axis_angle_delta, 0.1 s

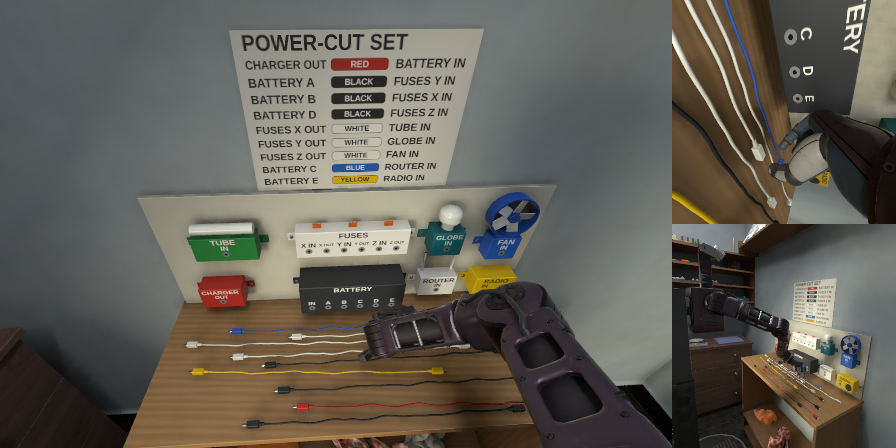R 541 -261 844, -7 -64 -76, 99 -10 0, 11, tips 12 22 104, 13 56 105, 5 36 62, -8 34 55, -18 33 50. Base. Head -8 38. Camera 137 -14 1518, 78 -11 -61, -14 -99 0

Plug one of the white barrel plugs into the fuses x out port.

position: 0.1 0.0 -1.4; gripper: 1.1; thumb: 0.0 0.0 0.0; index: -0.1 0.1 0.0; middle: 0.0 0.0 0.0; little: 0.0 0.0 0.0
base: 0.0 0.0 0.0
